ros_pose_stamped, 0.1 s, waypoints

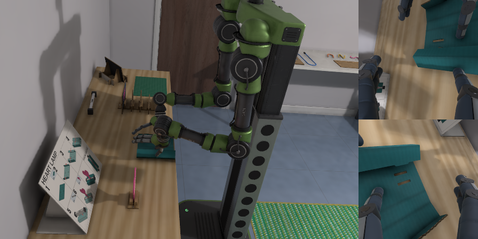R 446 -75 52, 54 46 -70, 84 -31 45, 126, tips 0 -75 146, 12 74 147, -12 74 147. L 439 43 93, 55 -45 -70, -79 -3 -61, 126, tips 0 74 146, 12 -74 147, -12 -74 147. Base. Camera 443 1379 1098, -10 -85 -53, -99 5 10
right_pose: {position: {x: 0.4458, y: -0.0748, z: 0.0519}, orientation: {x: -0.711, y: -0.588, z: -0.384, w: 0.004}}
right_gripper: {position: 0.1261}
right_thumb: {thumb_x: 0.0000, thumb_y: -0.0747, thumb_z: 0.1462}
right_index: {index_x: 0.0115, index_y: 0.0745, index_z: 0.1468}
right_middle: {middle_x: -0.0115, middle_y: 0.0738, middle_z: 0.1471}
left_pose: {position: {x: 0.4387, y: 0.0426, z: 0.0930}, orientation: {x: -0.608, y: 0.694, z: -0.380, w: 0.066}}
left_gripper: {position: 0.1261}
left_thumb: {thumb_x: 0.0000, thumb_y: 0.0744, thumb_z: 0.1458}
left_index: {index_x: 0.0115, index_y: -0.0739, index_z: 0.1469}
left_middle: {middle_x: -0.0115, middle_y: -0.0736, middle_z: 0.1469}
base: {forward: 0.0000, left: 0.0000, turn_left: 0.000}

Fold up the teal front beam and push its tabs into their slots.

right_pose: {position: {x: 0.4433, y: -0.0745, z: 0.0399}, orientation: {x: -0.707, y: -0.592, z: -0.388, w: -0.016}}
right_thumb: {thumb_x: 0.0000, thumb_y: -0.0877, thumb_z: 0.1392}
right_index: {index_x: 0.0115, index_y: 0.0744, index_z: 0.1469}
right_middle: {middle_x: -0.0115, middle_y: 0.0737, middle_z: 0.1472}
left_pose: {position: {x: 0.4405, y: 0.0776, z: 0.1130}, orientation: {x: -0.613, y: 0.656, z: -0.439, w: 0.029}}
left_thumb: {thumb_x: 0.0000, thumb_y: 0.0771, thumb_z: 0.1443}
left_index: {index_x: 0.0115, index_y: -0.0738, index_z: 0.1470}
left_middle: {middle_x: -0.0115, middle_y: -0.0745, middle_z: 0.1470}
base: {forward: -0.0004, left: 0.0001, turn_left: 0.000}
